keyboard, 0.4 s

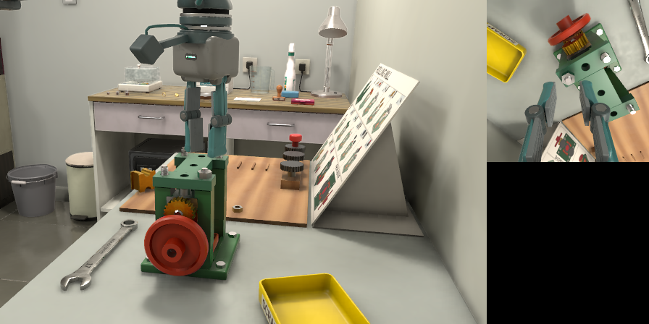R -46 143 578, 0 100 0, -79 0 62, 27. Base. Camera 336, 1 28 96, 100 -3 0

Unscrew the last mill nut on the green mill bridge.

> f13
